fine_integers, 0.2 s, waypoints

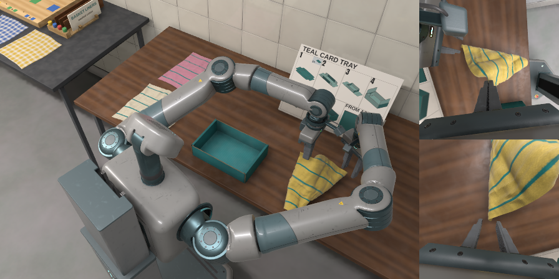R 698 -308 48, 0 0 -100, 23 97 0, 40. L 572 -189 145, -1 0 -100, -98 -20 1, 2. Base. Camera -228 -602 1257, 41 49 -77, 73 -68 -4
69833,-30771,4836,-3591,-31178,46,3981,57187,-18866,14479,24356,-19796,-75,226,0,0,0

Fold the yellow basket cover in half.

67817,-30316,2536,-3500,-31222,61,3981,57165,-18858,14496,24357,-19796,-74,534,-6,-12,0
